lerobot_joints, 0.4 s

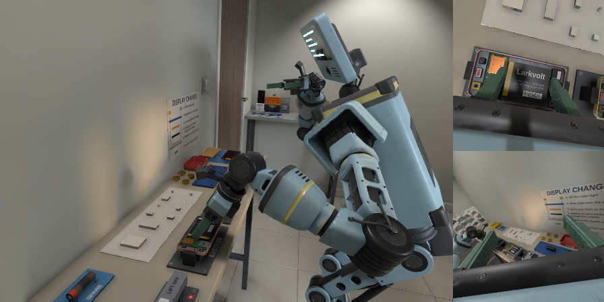R joints 91 23 -21 139 -119 75 35, 416 -36 369, 50 86 -7, 85 -51 -11, 110. L joints -19 53 65 125 -114 81 18, 340 591 48, 50 16 -85, 30 -95 0, 71. Torso joints 372. Base. Camera -43 1112 459, 50 -81 -30, -85 -53 4
{"right_j1.pos": 90.8, "right_j2.pos": 23.1, "right_j3.pos": -21.1, "right_j4.pos": 139.4, "right_j5.pos": -118.5, "right_j6.pos": 74.7, "right_j7.pos": 35.5, "right_grip.pos": 100, "left_j1.pos": -19.2, "left_j2.pos": 53.3, "left_j3.pos": 65.2, "left_j4.pos": 125.3, "left_j5.pos": -114.0, "left_j6.pos": 80.7, "left_j7.pos": 17.6, "left_grip.pos": 65, "t1.pos": 371.9, "forward.pos": 0.0, "left.pos": 0.0, "turn_left.pos": 0.0}

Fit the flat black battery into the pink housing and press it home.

{"right_j1.pos": 90.8, "right_j2.pos": 23.1, "right_j3.pos": -21.1, "right_j4.pos": 139.4, "right_j5.pos": -118.5, "right_j6.pos": 74.7, "right_j7.pos": 35.5, "right_grip.pos": 100, "left_j1.pos": -19.3, "left_j2.pos": 53.6, "left_j3.pos": 65.3, "left_j4.pos": 124.9, "left_j5.pos": -113.6, "left_j6.pos": 81.1, "left_j7.pos": 17.5, "left_grip.pos": 78, "t1.pos": 371.9, "forward.pos": -0.1, "left.pos": 0.0, "turn_left.pos": 0.0}
